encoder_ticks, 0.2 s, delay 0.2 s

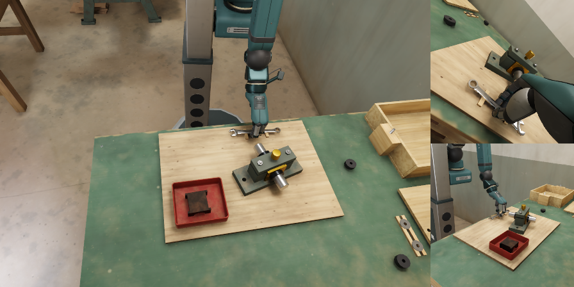R joints 88 36 135 -28 0, 94 -435 28, 0 0 -100, 4 -100 0, 8, tips 15 34 125, 21 56 125, 4 57 125. Torso joints 694. Base. Camera -103 -972 725, 7 57 -82, 100 -3 7
3044,2457,3583,1732,2048,8,15,34,125,21,56,125,4,57,125,694,0,0,2048

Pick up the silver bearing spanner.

3044,2385,3599,1786,2048,0,18,57,116,20,42,119,5,50,122,694,0,0,2048
